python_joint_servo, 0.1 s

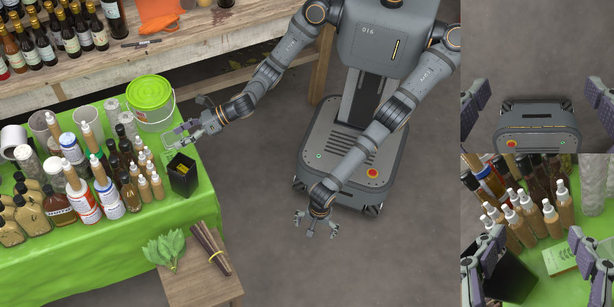R joints 20 26 104 -25 -79 70, 607 -492 754, 57 -73 -38, -82 -46 -34, 75. L joints 60 -21 11 -11 -73 22, 604 -11 474, 0 0 -100, 0 -100 0, 106. Torso joints 414. Camera 1440 84 2056, -52 -25 -81, -40 92 -3
right.servo_j([0.344, 0.448, 1.814, -0.442, -1.371, 1.219])
right.gripper.move(0.075)
left.servo_j([1.048, -0.375, 0.197, -0.193, -1.276, 0.384])
left.gripper.move(0.106)
torso.move(0.414)

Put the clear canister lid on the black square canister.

right.servo_j([0.436, 0.440, 1.745, -0.415, -1.534, 1.286])
left.servo_j([1.052, -0.375, 0.191, -0.192, -1.274, 0.385])
